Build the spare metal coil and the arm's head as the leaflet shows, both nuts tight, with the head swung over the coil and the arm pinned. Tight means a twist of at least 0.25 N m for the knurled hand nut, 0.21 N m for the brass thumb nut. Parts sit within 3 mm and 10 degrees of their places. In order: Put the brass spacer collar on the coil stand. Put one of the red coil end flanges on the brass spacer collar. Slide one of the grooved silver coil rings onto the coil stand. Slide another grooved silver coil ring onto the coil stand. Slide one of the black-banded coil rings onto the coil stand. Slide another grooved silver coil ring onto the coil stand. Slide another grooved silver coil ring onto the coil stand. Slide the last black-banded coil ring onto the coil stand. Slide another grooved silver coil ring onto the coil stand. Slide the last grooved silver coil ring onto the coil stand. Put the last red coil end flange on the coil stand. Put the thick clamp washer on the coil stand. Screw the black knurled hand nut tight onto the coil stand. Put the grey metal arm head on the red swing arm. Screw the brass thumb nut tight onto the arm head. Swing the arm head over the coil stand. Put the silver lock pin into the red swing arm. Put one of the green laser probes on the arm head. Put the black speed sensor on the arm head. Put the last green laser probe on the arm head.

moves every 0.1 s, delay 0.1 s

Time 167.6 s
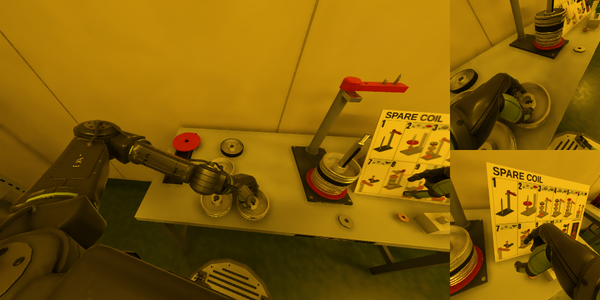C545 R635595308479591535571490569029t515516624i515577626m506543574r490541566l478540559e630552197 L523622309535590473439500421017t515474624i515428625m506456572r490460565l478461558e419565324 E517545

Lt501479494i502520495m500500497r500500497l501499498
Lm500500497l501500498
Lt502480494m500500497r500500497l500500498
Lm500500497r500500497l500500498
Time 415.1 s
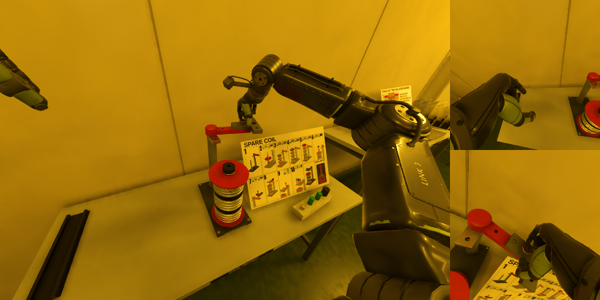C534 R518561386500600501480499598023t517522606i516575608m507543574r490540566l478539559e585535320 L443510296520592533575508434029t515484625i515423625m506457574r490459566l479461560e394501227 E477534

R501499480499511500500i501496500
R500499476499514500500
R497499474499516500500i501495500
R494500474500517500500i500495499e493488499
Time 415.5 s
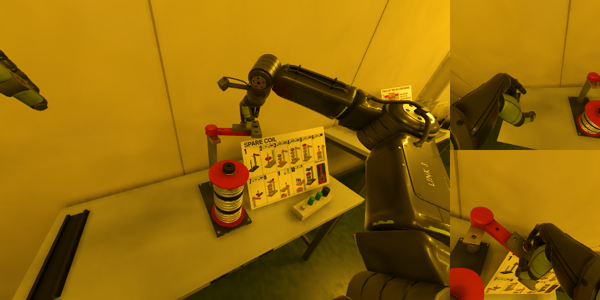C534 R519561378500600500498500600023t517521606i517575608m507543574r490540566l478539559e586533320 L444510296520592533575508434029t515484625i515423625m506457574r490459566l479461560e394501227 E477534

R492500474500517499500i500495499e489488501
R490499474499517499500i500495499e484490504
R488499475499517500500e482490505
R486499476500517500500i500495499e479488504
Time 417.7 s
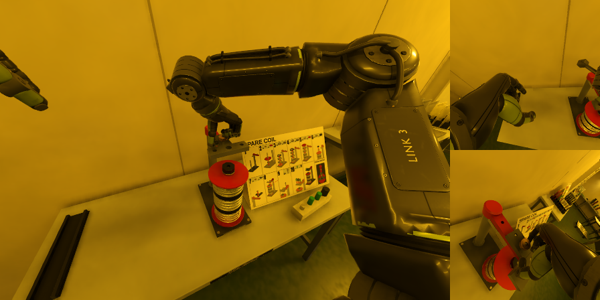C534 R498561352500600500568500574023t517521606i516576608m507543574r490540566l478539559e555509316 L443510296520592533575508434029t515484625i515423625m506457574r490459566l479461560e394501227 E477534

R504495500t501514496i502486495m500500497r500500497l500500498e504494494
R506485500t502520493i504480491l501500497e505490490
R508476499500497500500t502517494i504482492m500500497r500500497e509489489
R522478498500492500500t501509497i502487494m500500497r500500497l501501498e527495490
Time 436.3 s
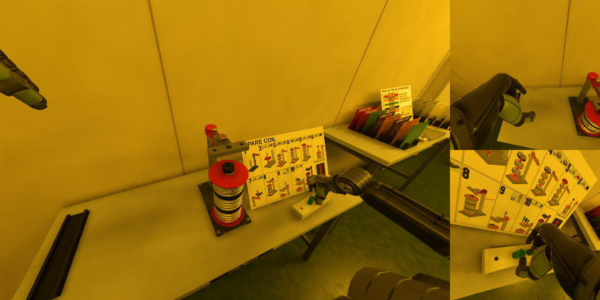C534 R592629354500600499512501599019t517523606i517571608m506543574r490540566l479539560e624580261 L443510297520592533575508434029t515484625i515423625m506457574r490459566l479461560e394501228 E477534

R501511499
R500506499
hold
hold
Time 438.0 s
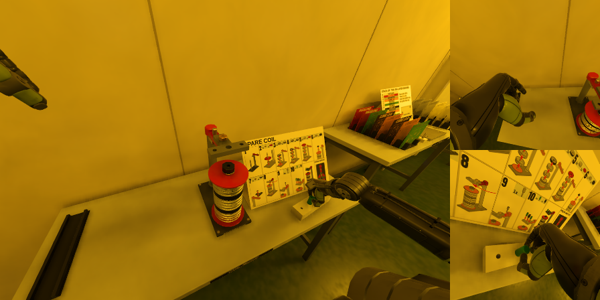C534 R593632354500600500512500599006t518531606i519561608m506543571r490540563l479539557e624581261 L443510297520592533575508434029t515484625i515423625m506457574r490459566l479461560e394501227 E477534

Ri501491496m500500497r500500497
Rm500500497l500500498
Rm500500497r500500497l500500498
hold
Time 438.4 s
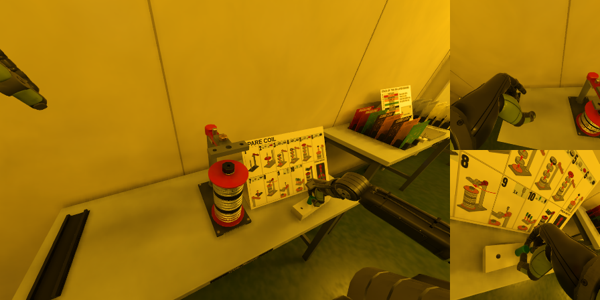C534 R593632354500600500512500599006t518531606i518561608m506543568r491540560l479540554e624581261 L443510297520592533575508434029t515484625i515423625m506457574r490459566l479461560e394501228 E477534

Rm500500497r500500497l500501498
hold
R499497500m500500497r499501498l500501498
R499489500
R498479499
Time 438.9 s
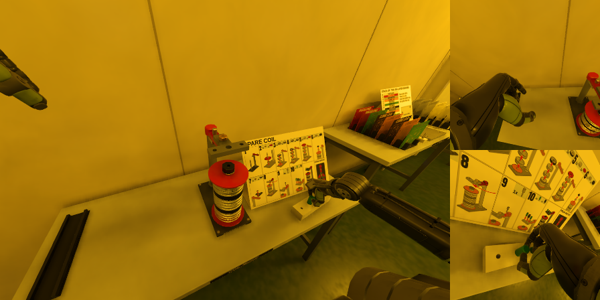C534 R593631354500600500512500599006t518531606i518561608m506543564r490541557l479541552e624580261 L443510297520592533575508434029t515484625i515423625m506457574r490459566l479461560e394501227 E477534

R493472497501499500500m500501499r500501499l500501499
R488466496500498500500
R479461493500497500500
R471457491500496500500t500506497m500501500r500502499e500494513
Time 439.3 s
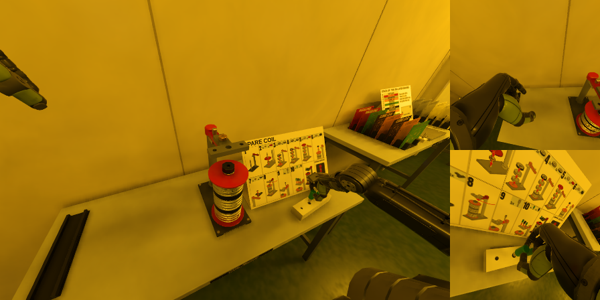C534 R589618352500600500510500600006t518531606i518561608m506544563r490542556l478542551e624578262 L443510297520592533575508434029t515484625i515423625m506457574r490459566l479461560e394501228 E477534

R468456489499496500500e499492519
R466456489499496500500e500488522
R465457490500496500500e498484527
R464458490500496500500e497480530
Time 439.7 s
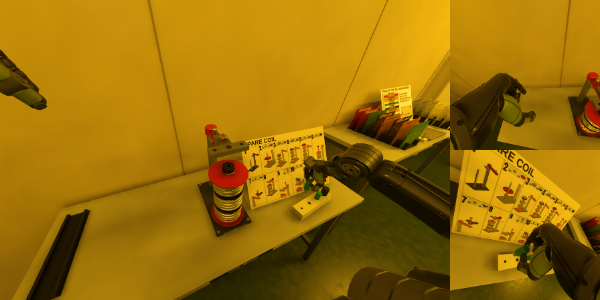C534 R577601348500600500504500600007t518531606i518561608m506545563r490543556l478542551e624575268 L443510297520592533575508434029t515484625i515423625m506457574r490459566l479461560e394501227 E477534

R463459490499496500500e494473534
R463459491499496500500e492469535
R461460491499495500500
R461461492500495500500
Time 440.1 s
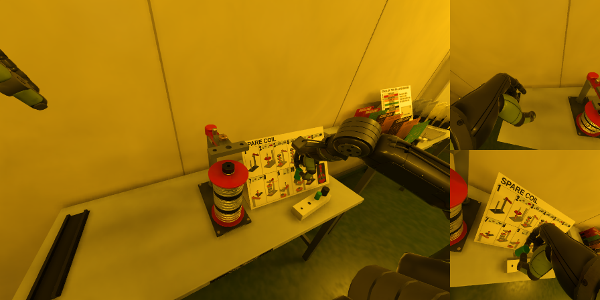C534 R559581343500600500497500600007t518531606i518561608m506545563r490543556l478542551e621560286 L443510297520592533575508434029t515484625i515423625m506457574r490459566l479461560e394501227 E477534

R460461492500496500500
R459463492499496500500
R458464493499496500500
R457465494500496500500e472455522
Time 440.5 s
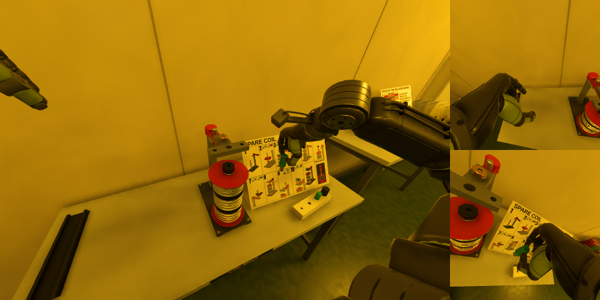C534 R543567340500600500491500600007t518531606i518561608m506545563r490543556l478542551e614546297 L443510297520592533575508434029t515484625i515423625m506457574r490459566l479461560e394501227 E477534

R455467495500496500500
R453470496500496500500
R451474499500496500500
R450479501500496501500
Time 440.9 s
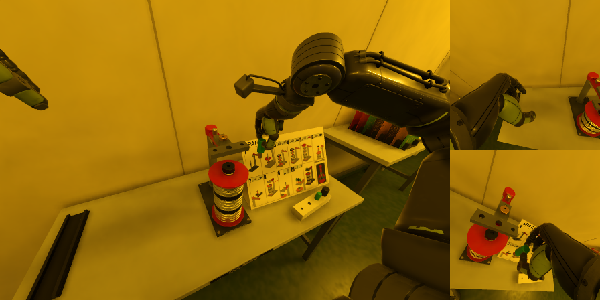C534 R521551338501600500485500599007t518531606i518561608m506545563r490543556l478542551e595523308 L443510297520592533575508434029t515484625i515423625m506457574r490459566l479461560e394501227 E477534

R449486505500495501500e459474512
R451493508501496501500
R462497507501497500500
R475500505
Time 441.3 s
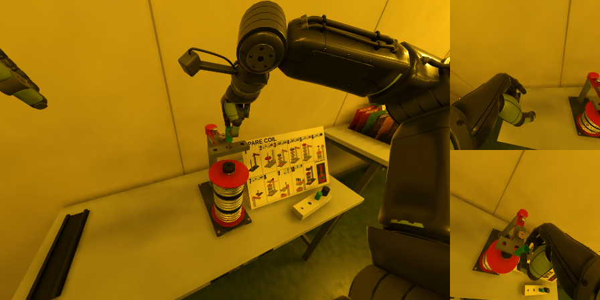C534 R499546341501600500479500598007t518531606i518561608m506545563r490543556l478542551e578514313 L443510297520592533575508434029t515484625i515423625m506457574r490459566l479461560e395501227 E477534

R489500502500499501500
R498499500
hold
hold
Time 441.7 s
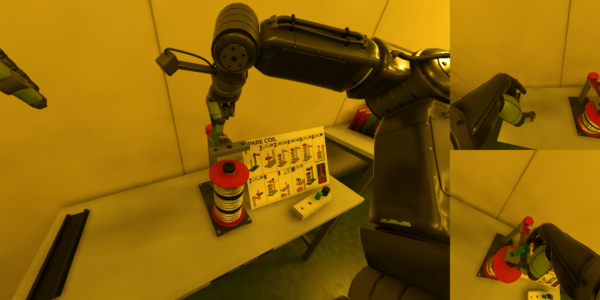C534 R494546342500600500477500597007t518531606i518561608m506545563r490543556l478542551e576513314 L443510297520592533575508434029t515484625i515423625m506457574r490459566l479461560e395501227 E477534

hold
hold
hold
Rt499506497i502490495
hold
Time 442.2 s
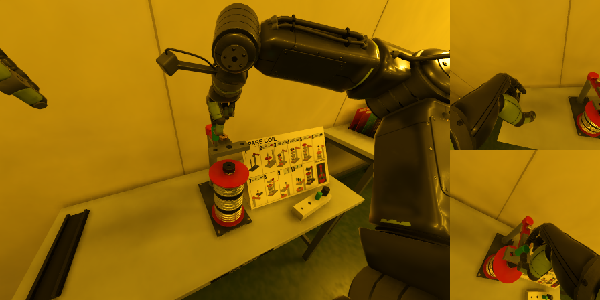C534 R494546342500600500477500597007t518531606i518561608m506545563r490543556l478542551e576513314 L443510297520592533575508434029t515484625i515423625m506457574r490459566l479461560e395501227 E477534

hold
hold
hold
R501499498
R502499498
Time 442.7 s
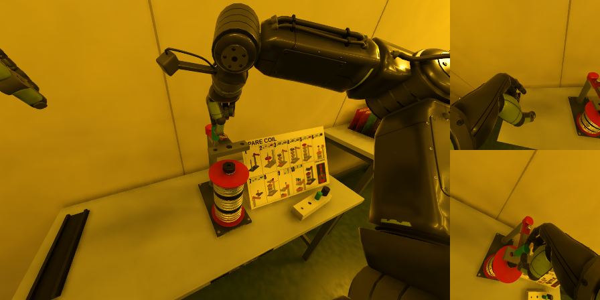C534 R494546342500600500477500597007t517531606i518561608m506545563r490543556l478542551e576513314 L443510297520592533575508434029t515484625i515423625m506457574r490459566l479461560e395501227 E477534

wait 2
R500499499
hold
R499501499
R498503500
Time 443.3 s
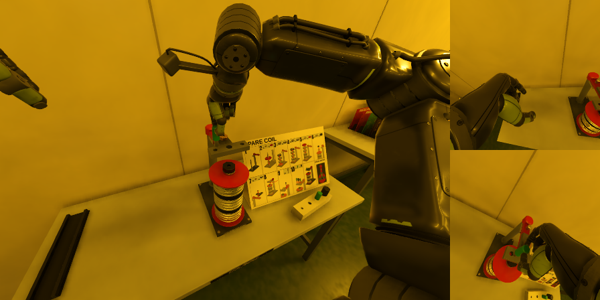C534 R495546342500600500477500597007t517531606i518561608m506545563r490543556l478542551e576514314 L443510297520592533575508434029t515484625i515423625m506457574r490459566l479461560e395501227 E477534

R498504500
R499505500
R499505500
R500504499
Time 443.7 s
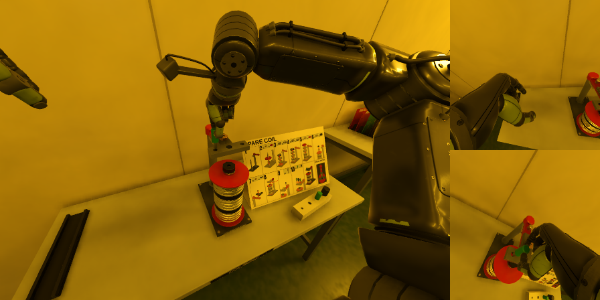C534 R494549342500600500477500597007t517531606i518561608m506545563r490543556l478542551e576514315 L443510297520592533575508434029t515484625i515423625m506457574r490459566l479461560e395501227 E477534

R500504499
R501505499
R501505499
R500504499
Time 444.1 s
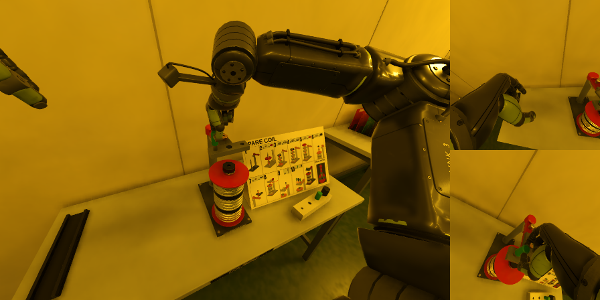C534 R494551342500600500477500597007t517531606i518561608m506545563r490543556l478542551e576515316 L443510297520592533575508434029t515484625i515423625m506457574r490459566l479461560e395501227 E477534

R500504499
R500505499
R500505499
R500504498
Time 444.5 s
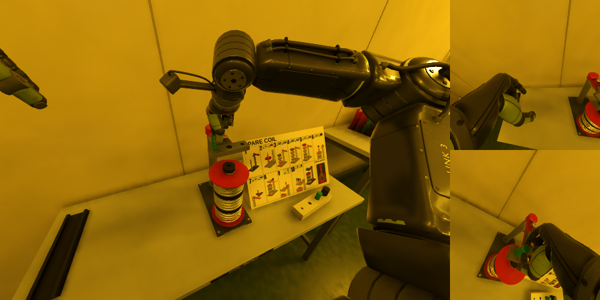C534 R494554342500600500477500597007t517531606i518561608m506545563r490543556l478542551e576516316 L443510297520592533575508434029t515484625i515423625m506457574r490459566l479461560e395501227 E477534

R501504498
R501504499
R500502499
R500499499
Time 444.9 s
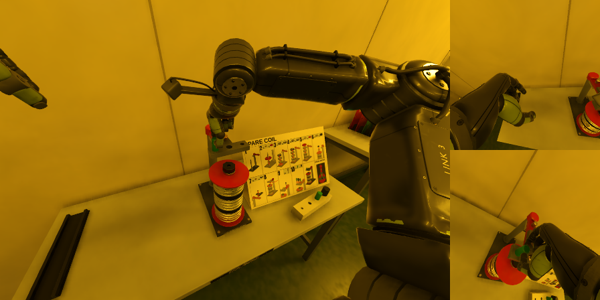C534 R494555342500600500477500597007t517531606i518561608m506545563r490543556l478542551e577517317 L443510297520592533575508434029t515484625i515423625m506457574r490459566l479461560e395501228 E477534

hold
hold
hold
hold
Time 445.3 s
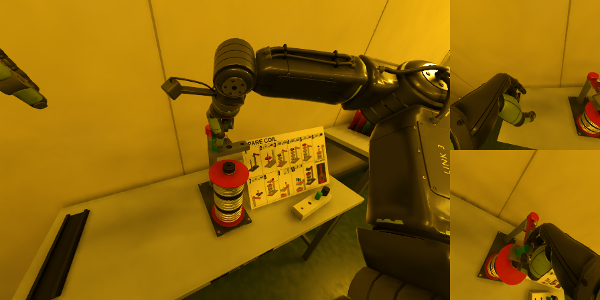C534 R494555342500600500477500597007t517531606i518561608m506545563r490543556l478542551e577517316 L443510297520592533575508434029t515484625i515423625m506457574r490459566l479461560e395501227 E477534

hold
Rt500503498i501494497
Rt500501500i500499500
R500498499t500498500i500502500
Rt500495501i500504500
Rt499491500i499510499m500499502r500499502l500499501
Rt499489500i498512499m500499506r500498504l500498504
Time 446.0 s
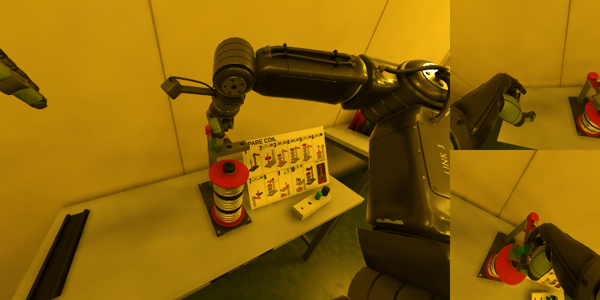C534 R494555342500600500477500597014t517527607i518566608m506545563r490543556l478542551e576517316 L443510297520592533575508434029t515484625i515423625m506457574r490459566l479461560e395501227 E477534

Rt500493499i499508499r500496505l500499503
Rm500500506r500498506l501499505
Rm500500506r500500504
Rt500501500r500501503l500500503
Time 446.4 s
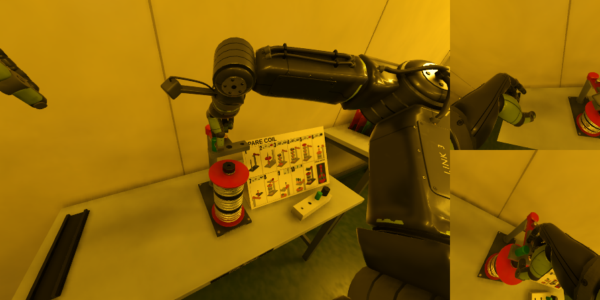C534 R494555342500600500477500597024t517520606i517574607m506544571r490540563l479540556e576517316 L443510297520592533575508434029t515484625i515423625m506457574r490459566l479461560e395501227 E477534

Rr500500502l500500502
Rr500500502l500500502
R502494499r500500502
R504484500
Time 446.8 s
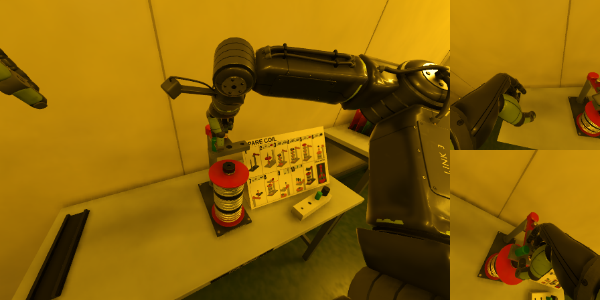C534 R494554342500600500477500597024t517520606i517574607m506544574r490540565l478540559e577517316 L443510297520592533575508434029t515484625i515423625m506457574r490459566l479461560e395501227 E477534

R514481502l500499501
R533490505m500500501
R547502508
R551512509e544525486
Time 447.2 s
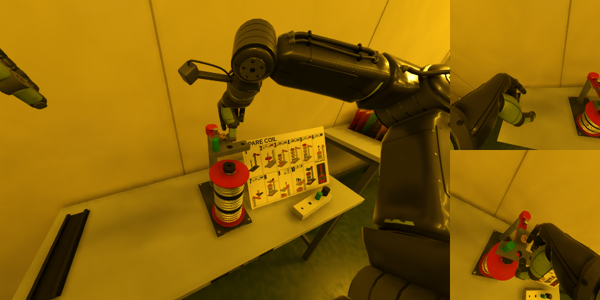C534 R507550345500600500477500597023t517521606i517574607m506544574r490540566l478539560e588521313 L443510297520592533575508434029t515484625i515423625m506457574r490459566l479461560e395501227 E477534

R551518509
R549520508
R547522509
R547523509
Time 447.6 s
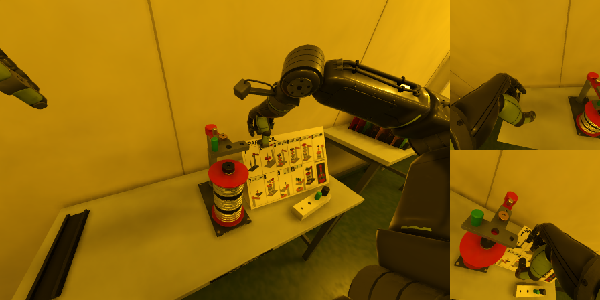C534 R529560349500600500477500597023t517521606i517574607m506544575r490540566l478539560e605536305 L443510297520592533575508434029t515484625i515423625m506457574r490459566l479461560e394501227 E477534

R547523508
R546524508
R546524509501500500500
R546524509
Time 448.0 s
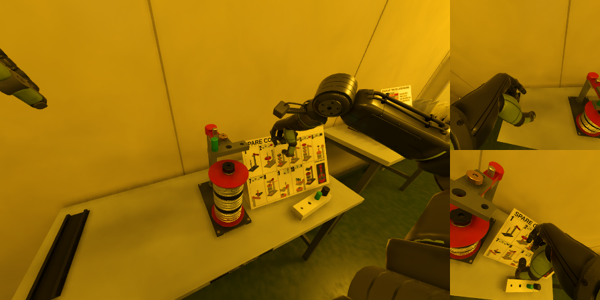C534 R550571353500600500477500597023t517521606i517574607m506544575r490540566l478539560e617552294 L443510297520592533575508434029t515484625i515423625m506457574r490459566l479461560e394501227 E477534

R545525508
R544526508
R544526509e508526475
R544526509
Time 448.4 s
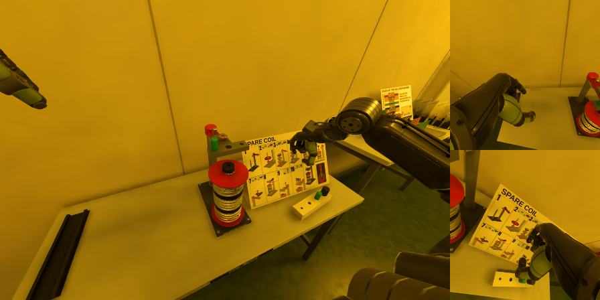C534 R571583358500600500477500597023t517521606i517574607m506544575r490540566l478539560e623564281 L443509297520592533575508434029t515484625i515423625m506457574r490459566l479461560e394501227 E477534

R544527509
R544529509
R543529509
R543530508e501513485
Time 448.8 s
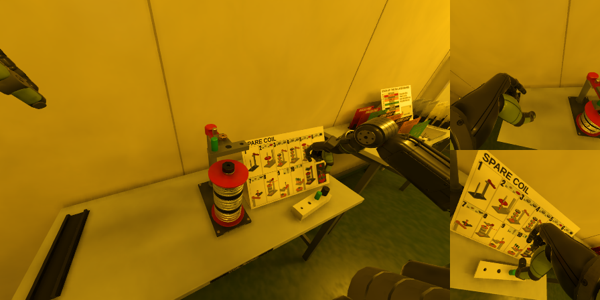C534 R588594361500600500477500597023t517521606i517574607m506544575r490540566l478539560e624569274 L443509297520592533575508434029t515484625i515423625m506457574r490459566l479461560e394501227 E477534

R542531508e500513488
R540533508
R536536507
R528540506
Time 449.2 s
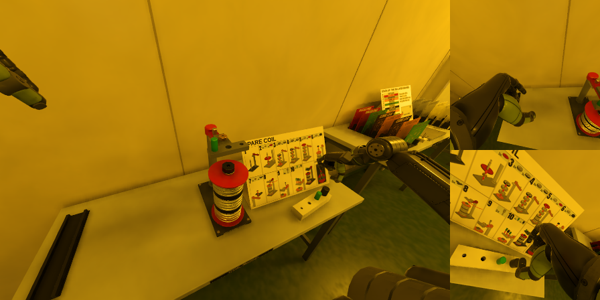C534 R607609365500600500477500597023t517521606i517574607m506544575r490540566l478539560e624574269 L443510296520592533575508434029t515484625i515423625m506457574r490459566l479461560e394501227 E477534

R519538504501500500500e499506498
R509529501
R501518500
R499507500
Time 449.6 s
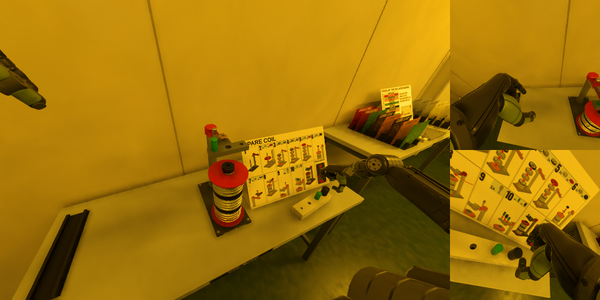C534 R614625366500600500477500597023t517521606i517574607m506544575r490540566l478539560e624576268 L443510296520592533575508434029t515484625i515423625m506457574r490459566l479461560e394501227 E477534

hold
hold
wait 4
R498499500
hold
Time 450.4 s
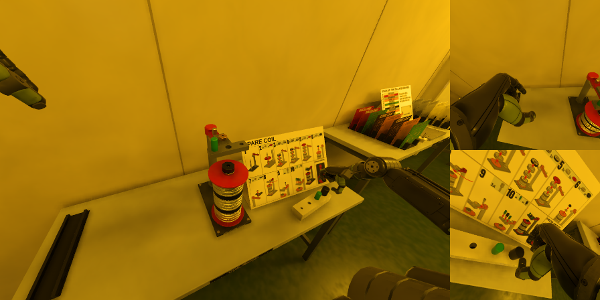C534 R614626366500600500477500597023t517521606i517574607m506544575r490540566l478539560e624576268 L443510296520592533575508434029t515484625i515423625m506457574r490459566l479461560e394501227 E477534

R498499500
hold
hold
R499505499
R499511498
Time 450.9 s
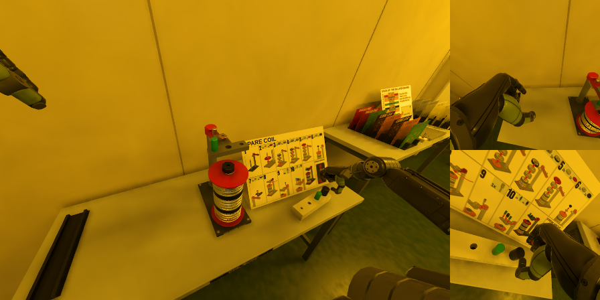C534 R614627366500600500477500597023t517521606i517574607m506544575r490540566l478539560e624575268 L443510296520592533575508434029t515484625i515423625m506457574r490459566l479461560e394501227 E477534

R499513498
R499511498
R499506499
hold
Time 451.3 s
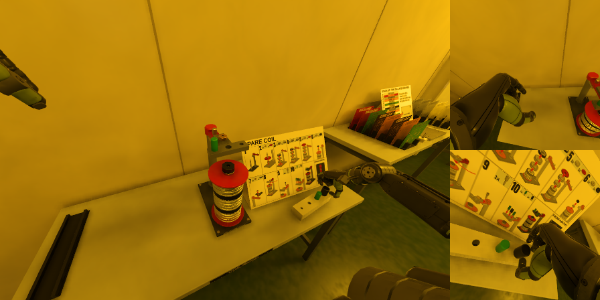C534 R614632366500600500477500597023t517521606i517574607m506544575r490540566l478539560e624576268 L443510296520592533575508434029t515484625i515423625m506457574r490459566l479461560e394501227 E477534

hold
hold
Rt500505500i500495500
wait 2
Ri500495500
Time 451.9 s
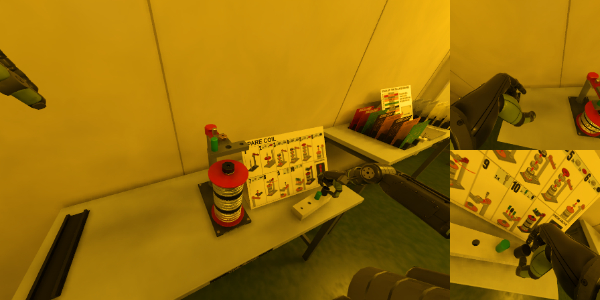C534 R613632366500600500477500597017t517525606i517569607m506544575r490540566l478539560e624576268 L443510296520592533575508434029t515484625i515423625m506457574r490459566l479461560e394501227 E477534

hold
Rt500497500i500495500
Rt500499500i500499500
Rt500502499i500498499m500500498r500500499l501500499
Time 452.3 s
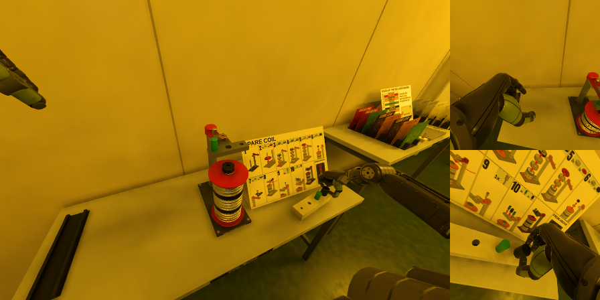C534 R613632366500600500477500597016t517524606i517565608m506544575r490540566l478539560e624576268 L443510296520592533575508434029t515484625i515423625m506457574r490459566l479461560e394501227 E477534

Rm500500497r500500497l501501497
Rt501504499i501497499m500500497
Ri501496499m500500497r500500497l501500497
Rm500500497r500500497l500500498
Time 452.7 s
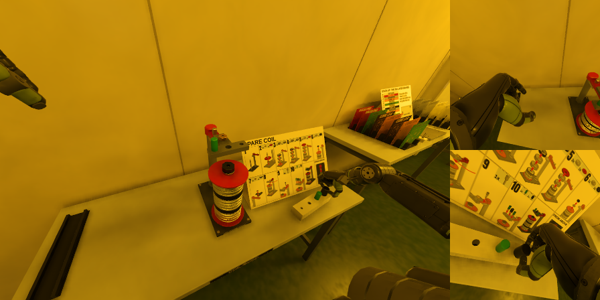C534 R613632366500600500477500597013t517526606i518565607m506544571r490540563l479540557e624576268 L443510296520592533575508434029t515484625i515423625m506457574r490459566l479461560e394501227 E477534

Rt500503499i500496499m500500497l500500498
Rm500500497r500500497l500500498
Ri501495498m500500497l500501498
Rm500500497r500501498l500501498
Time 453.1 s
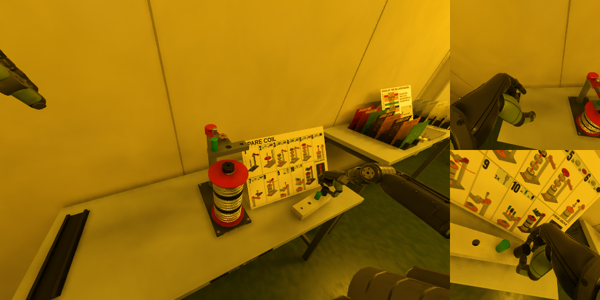C534 R613631366500600500477500597013t518527606i517565608m506544567r490540560l479540554e624576268 L443510296520592533575508434029t515484625i515423625m506457574r490459566l479461560e394501227 E477534

Rm500500497r499501498
R500494500t500503499m500500497l500501498
R500485499i501494498m500501498r500501498
R497476500e500501499
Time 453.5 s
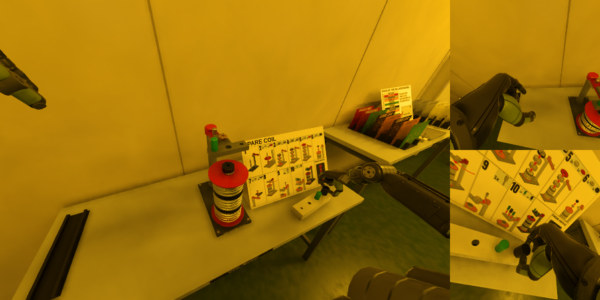C534 R614629366500600500477500597013t517527607i518565608m506544564r490541557l478541552e624575267 L443510296520592533575508434029t515484625i515423625m506457574r490459566l479461560e394501227 E477534

R494471500500501500500m500501499
R488465500500502499500r499501499
R480459500499503499500t500505498i501493497
R473456500499503500500e500493508
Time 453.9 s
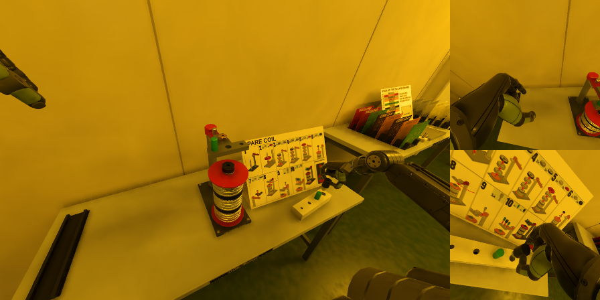C534 R609614366500600500480500598013t517527607i518565608m506545563r490542556l478541551e624574268 L443509296520592533575508434029t515484625i515423625m506457574r490459566l479461560e394501227 E477534

R469457500500503500500t500506497i501492496e499494511
R467458500500504500500e499491513
R466459499499504500500e498487518
R465460499499503500500e497486520
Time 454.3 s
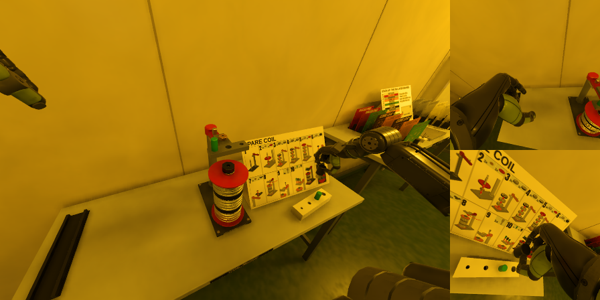C534 R595596366500600500485500599013t517527607i518565608m506545563r489542556l478541551e624570274 L443510296520592533575508434029t515484625i515423625m506457574r490459566l479461560e394501227 E477534

R464461499500503500500
R463462498500503500500
R462463497500503500500
R462464497500504500500
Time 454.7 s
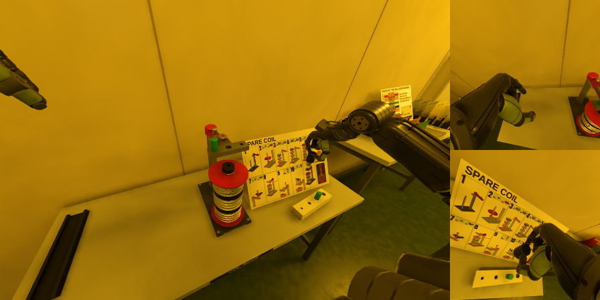C534 R579579365500600501490499600013t517527607i518565608m506545563r489542556l478541551e622562283 L443510296520592533575508434029t515484625i515423625m506457574r490459566l479461560e394501227 E477534

R461465497499504500500
R460466496499503500500
R459466495500503500500
R459467494500503500500
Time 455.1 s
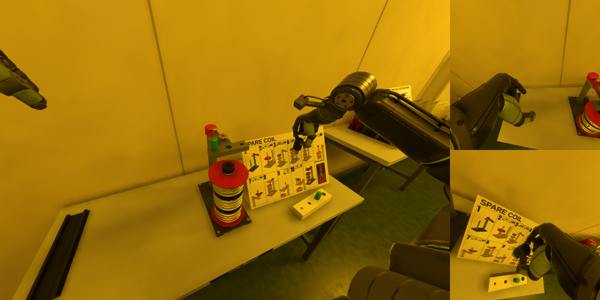C534 R561564363500600500496500600013t517527607i518565608m506545563r489542556l478541551e616550295 L443510297520592533575508434029t515484625i515423625m506457574r490459566l479461560e394501227 E477534

R458469494500503500500e478467523
R457471493500504500500e476466521
R456472491500504500500e473467520
R455475489500503500500e471468518
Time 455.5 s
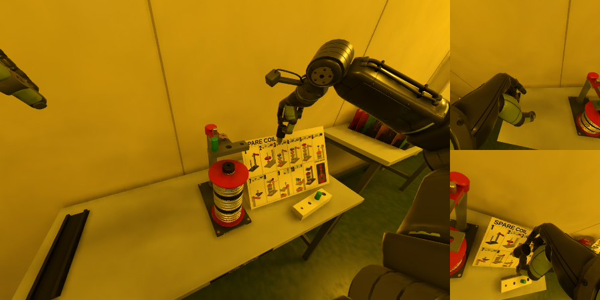C534 R542552360500600500502500600013t517527607i518565608m506545563r489542556l478541551e605535305 L443510297520592533575508434029t515484625i515423625m506457574r490459566l479461560e394501227 E477534

R454478488500503500500e468469516
R453482486500504500500e466470514
R452488483500504500500e465473512
R454494480500503500500e466477511
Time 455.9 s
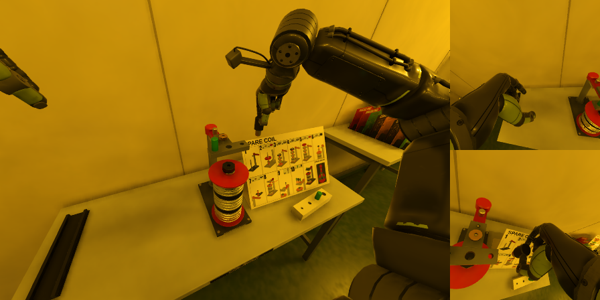C534 R522544355501600500507500600013t517527607i518565608m506545563r489542556l478541551e590521311 L443509297520592533575508434029t515484625i515423625m506457574r490459566l479461560e395501227 E477534

R456500478500503501500e467481509
R464504480500503501500e471485507
R475505486500502500500e478490505
R486502491
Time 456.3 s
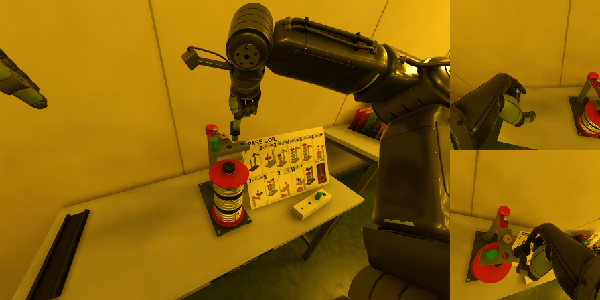C534 R506546347500600501512499599013t517527607i518565608m506545563r489542556l478541551e578515314 L443510297520592533575508434029t515484625i515423625m506457574r490459566l479461560e395501227 E477534

R495501496
hold
R501499499
hold
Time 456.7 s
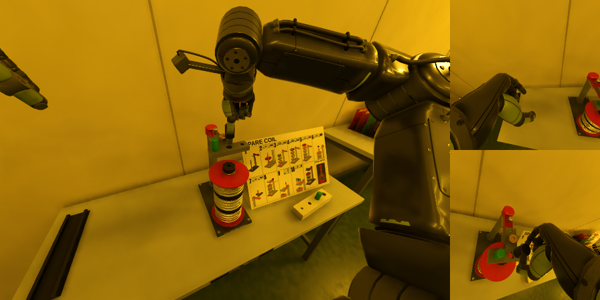C534 R504547346500600500511500599013t517527607i518565608m506545563r489542556l478541551e577515315 L443510297520592533575508434029t515484625i515423625m506457574r490459566l479461560e394501227 E477534

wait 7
R501499498
hold
hold
hold
